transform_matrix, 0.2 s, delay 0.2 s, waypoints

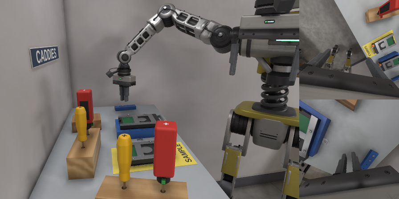R 173 -644 99, 1 1 -100, 0 -100 -1, 16. L 400 -52 316, 0 0 -100, 0 -100 0, 110. Base. Camera 914 -29 376, -81 -51 -28, -54 84 2
right matrix: 1.000 -0.003 0.009 0.173 -0.004 -1.000 0.005 -0.644 0.009 -0.005 -1.000 0.099; gripper: 0.016
left matrix: 1.000 0.002 0.002 0.400 0.002 -1.000 -0.002 -0.052 0.002 0.002 -1.000 0.316; gripper: 0.110
base: 0.000 0.000 0.000

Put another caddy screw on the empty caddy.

right matrix: 1.000 -0.003 0.006 0.108 -0.003 -1.000 0.011 -0.709 0.006 -0.011 -1.000 0.089
left matrix: 1.000 0.002 0.002 0.401 0.002 -1.000 -0.001 -0.051 0.002 0.001 -1.000 0.316
